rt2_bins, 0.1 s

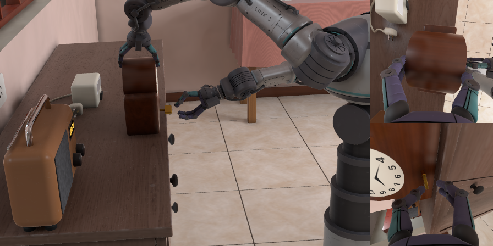R 428 148 31, 60 72 -34, -11 -35 -93, 18, tips 0 -15 95, 8 12 97, -8 16 97. L 496 222 162, 38 -22 -90, -68 -72 -11, 76, tips 0 49 95, 8 -39 97, -8 -39 97. Camera -497 1123 539, 63 -68 -38, -74 -67 -4

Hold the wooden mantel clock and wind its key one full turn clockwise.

0 128 128 128 109 108 140 193 128 129 129 128 128 128 128 128 128 128 128 128 128 128 128 67 128 128 128 128 128 128 128 128 128
